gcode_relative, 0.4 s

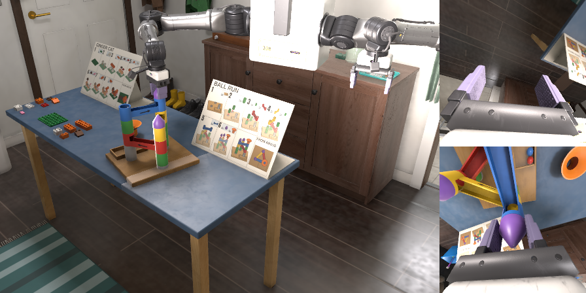R 437 -374 272, 0 0 -100, -43 -90 0, 44. L 354 405 420, 0 0 -100, 0 -100 0, 94. Base. Camera 1674 603 915, -76 -43 -50, -49 87 -1

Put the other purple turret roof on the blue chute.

T1 G91 G1 X0.0 Y0.0 Z0.0 A0.0 B0.0 C0.0 S59.3
